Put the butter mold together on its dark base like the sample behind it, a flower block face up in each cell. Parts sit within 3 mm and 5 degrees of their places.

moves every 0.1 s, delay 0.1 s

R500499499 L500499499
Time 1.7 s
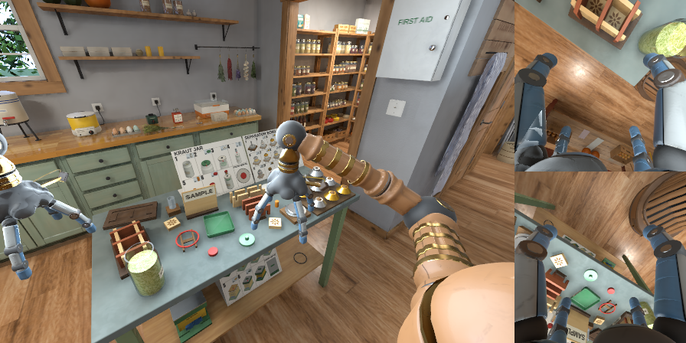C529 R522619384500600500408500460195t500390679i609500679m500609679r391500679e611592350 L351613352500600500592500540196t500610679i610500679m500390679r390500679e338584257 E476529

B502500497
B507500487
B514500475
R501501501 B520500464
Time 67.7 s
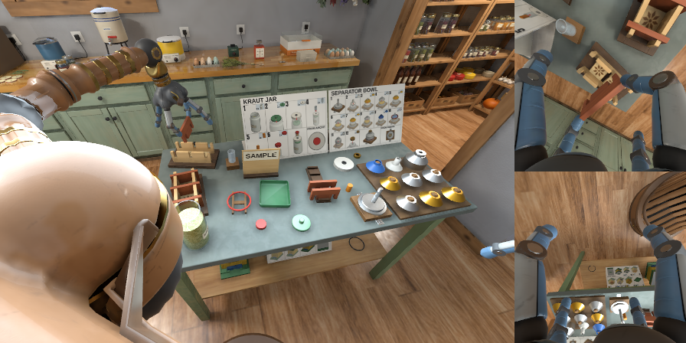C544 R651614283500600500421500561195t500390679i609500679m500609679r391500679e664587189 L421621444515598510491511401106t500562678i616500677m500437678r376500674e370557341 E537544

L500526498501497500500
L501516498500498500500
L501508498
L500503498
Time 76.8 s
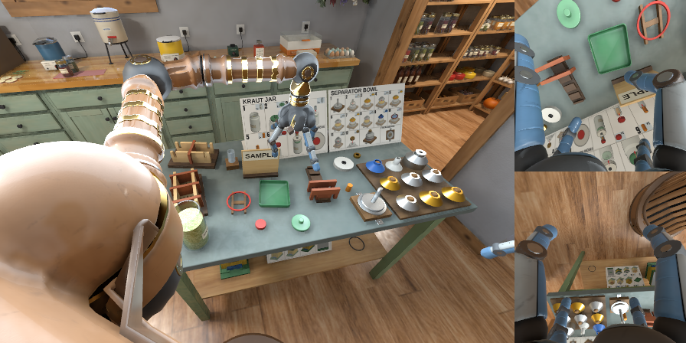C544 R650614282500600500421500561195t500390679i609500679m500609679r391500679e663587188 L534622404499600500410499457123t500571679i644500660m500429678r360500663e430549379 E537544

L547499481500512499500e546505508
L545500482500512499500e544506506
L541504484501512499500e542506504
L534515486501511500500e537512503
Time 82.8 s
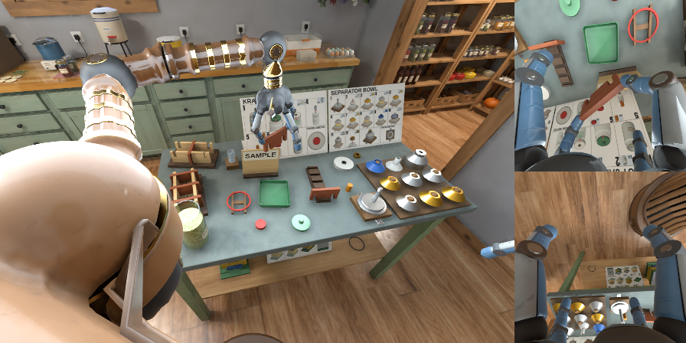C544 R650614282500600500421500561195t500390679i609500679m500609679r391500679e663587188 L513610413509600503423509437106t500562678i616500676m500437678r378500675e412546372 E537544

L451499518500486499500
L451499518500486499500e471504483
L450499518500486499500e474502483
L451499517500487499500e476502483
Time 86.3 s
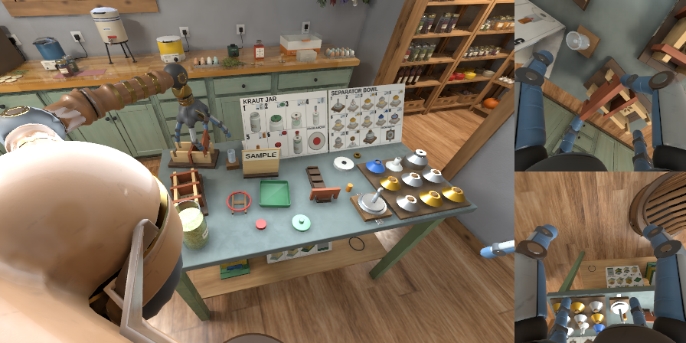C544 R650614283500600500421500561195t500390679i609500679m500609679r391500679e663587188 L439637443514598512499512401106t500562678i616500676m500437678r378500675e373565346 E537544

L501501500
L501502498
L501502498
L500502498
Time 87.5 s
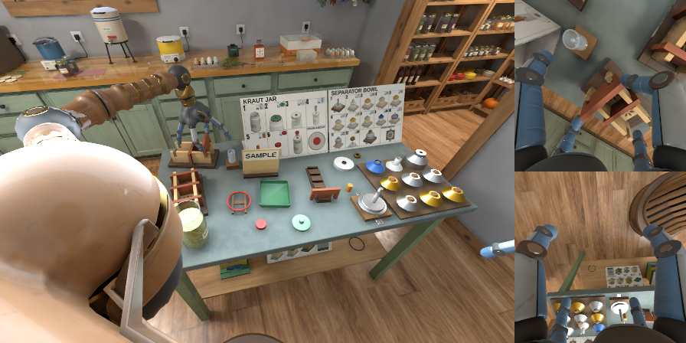C544 R650614283500600500421500561195t500390679i609500679m500609679r391500679e663587188 L439641445514599502497503400106t500562678i616500676m500437678r378500675e378568351 E537544

L500504500499500501500
L501504499
L500504499e503500503
L500504499
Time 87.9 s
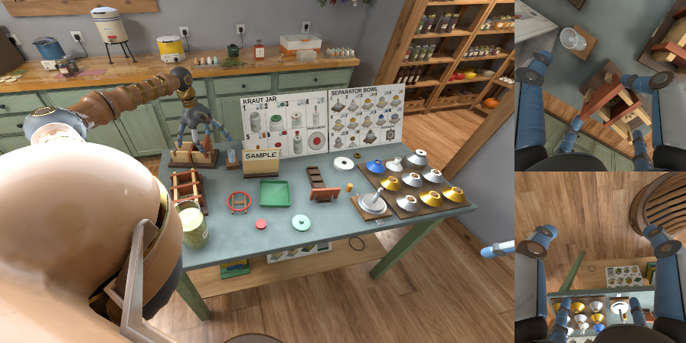C544 R650614282500600500421500561195t500390679i609500679m500609679r391500679e663587188 L439643445514599500497500400106t500562678i616500676m500437678r378500675e380569353 E537544

L500503499
L499502498
L499501498
L501501498500500502500
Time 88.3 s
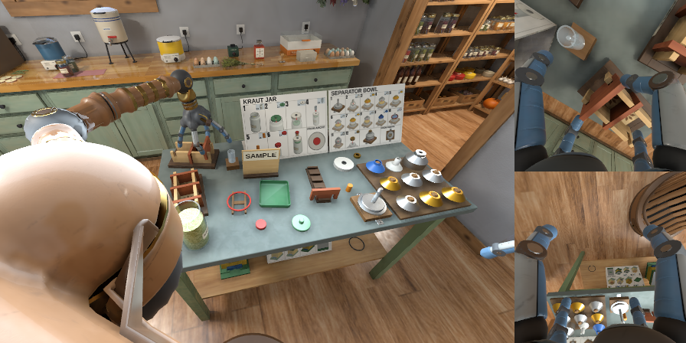C544 R650614283500600500421500561195t500390679i609500679m500609679r391500679e663587188 L438646445514599500497501400106t500562678i616500676m500437678r378500675e380569353 E537544

L502502499500500504500
L503503499500500504500
L502504498500500504500
L501504498
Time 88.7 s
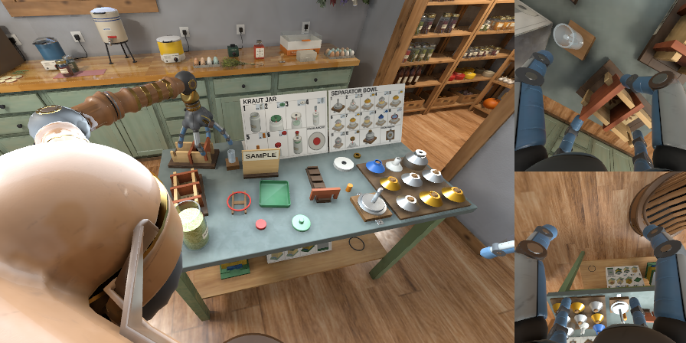C544 R650614283500600500421500561195t500390679i609500679m500609679r391500679e663587188 L439647445509600500497500400106t500562678i616500676m500437678r378500675e381569354 E537544

L501503499501500502500
L501504499
L501504498500500501500
L501504498500500503500
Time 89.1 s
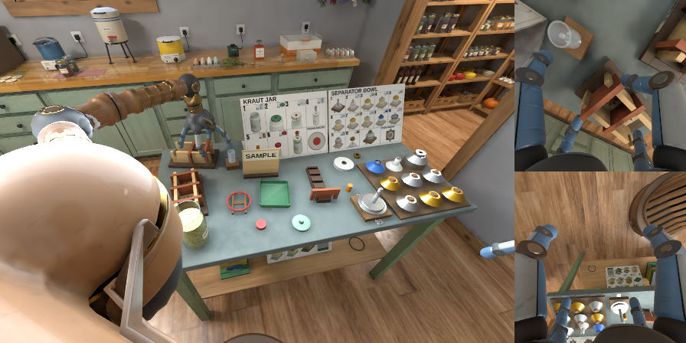C544 R650614283500600500421500561195t500390679i609500679m500609679r391500679e663587188 L439650445506600501497501400106t500562678i616500676m500437678r378500675e382569355 E537544

L501504499500500504500
L502504499500500504500
L501503499
L500501498
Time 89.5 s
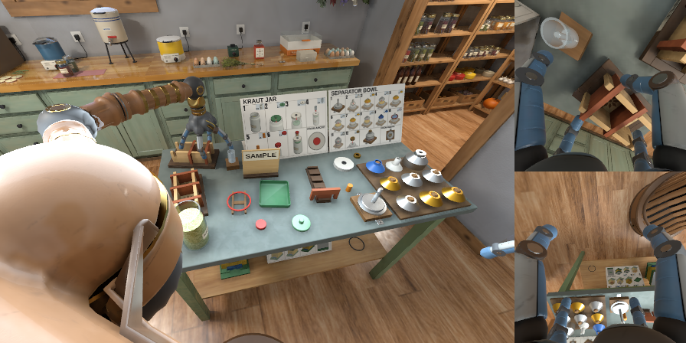C544 R650614283500600500421500561195t500390679i609500679m500609679r391500679e663587188 L440652445500600500497500400106t500562678i616500676m500437678r378500675e384569357 E537544

hold
hold
hold
Lt500484497m500524495r501500500
L500500499t500495499m500507499
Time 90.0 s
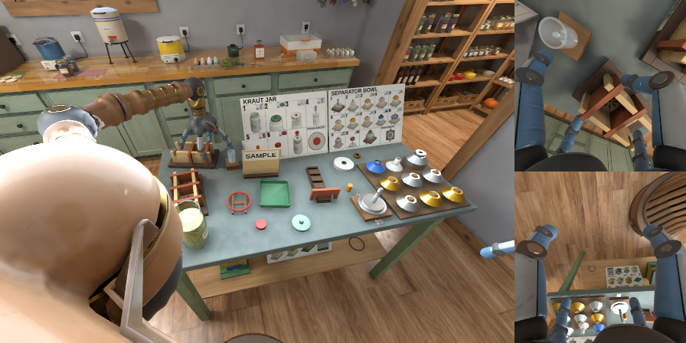C544 R650614283500600500421500561195t500390679i609500679m500609679r391500679e663587188 L440653445500600500497500400106t500562678i616500676m500437678r379500675e384569357 E537544

Lt500501500m500499500r499500500
L500499499t500501500m500499500
Lt500501500m500499500e503495503
L500497499t500502500m500498500r501500500
L500491498t500506500i509500496m500494500r494500496
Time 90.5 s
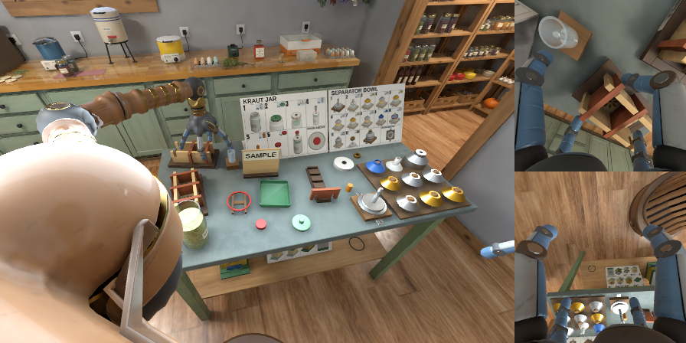C544 R650614283500600500421500561195t500390679i609500679m500609679r391500679e663587188 L440652445500600500497500400111t500565679i616500676m500435679r378500675e384568357 E537544

L501484498t500507500i516500492m500493500r488500492
L500472498500502501500i517500490m500495500r485500490
L500460498500504500500i516500489m500498500r485500489
L502453498500506500500i513500490r488500490e503477501
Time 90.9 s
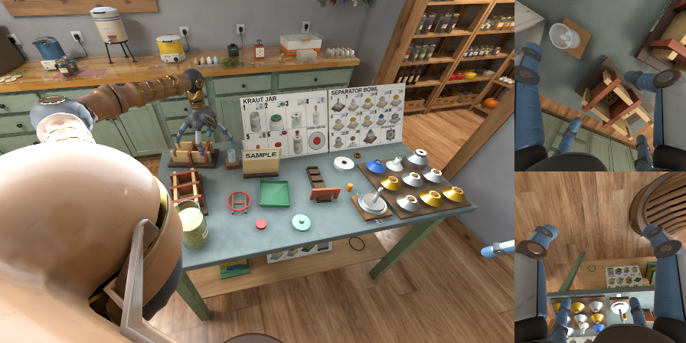C544 R650614282500600500421500561195t500390679i609500679m500609679r391500679e663587188 L440643445500600500495500400124t500572679i632500668m500428679r366500667e384564356 E537544

L506452496500507500500r491500493e505474502
L515460491499509500500i506500496e507481504
L525471486499510500500e508488505
L535484483499512500500i503500498e510493507
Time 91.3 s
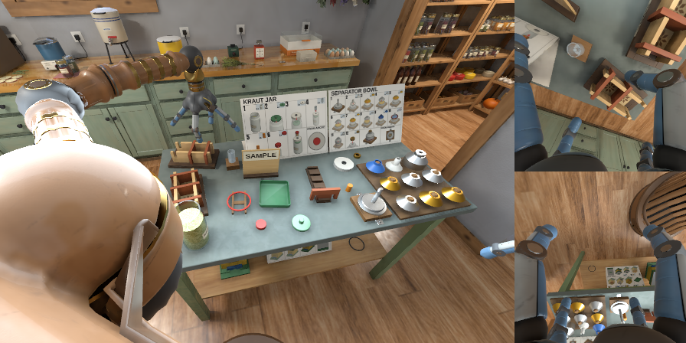C544 R650614283500600500421500561195t500390679i609500679m500609679r391500679e663587189 L444625443500600500482500402124t500572679i644500659m500428679r354500658e384555356 E537544

L542493478499513499500i501500499e512495509
L546498476499513499500e514497511
L546499476499513500500
L547499476499513499500
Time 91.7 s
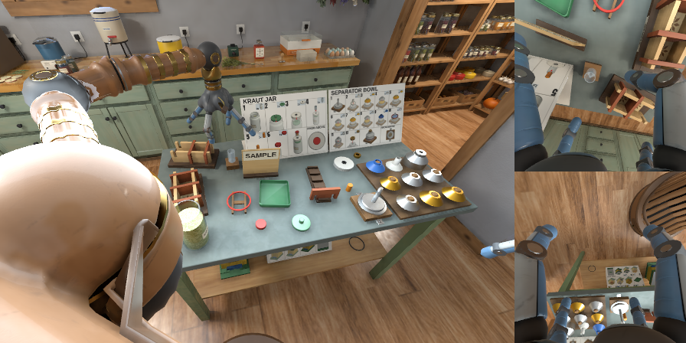C544 R650614283500600500421500561195t500390679i609500679m500609679r391500679e663587188 L463622434501600499463500407124t500572679i646500658m500428679r354500658e388551359 E537544

L547499476499513499500e520502515
L547499476500513499500e522498515
L547499475500513499500e523499515
L546498475499513499500e525502516
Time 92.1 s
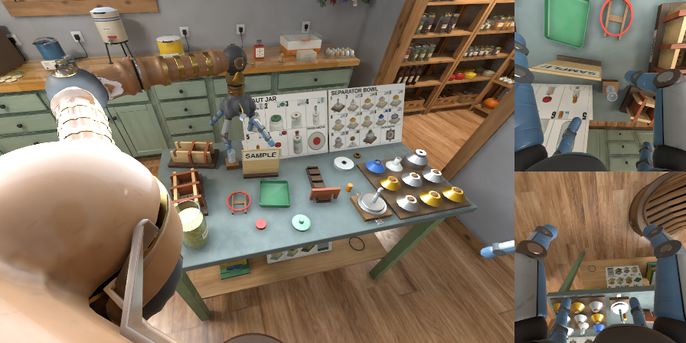C544 R650614282500600500421500561195t500390679i609500679m500609679r391500679e663587188 L484622423501600499445500416124t500572679i646500658m500428679r354500658e396551364 E537544

L546498476499513499500e528503517
L546499476499513499500e530503517
L546499476499513499500e532504517
L546499476499513499500e533503516
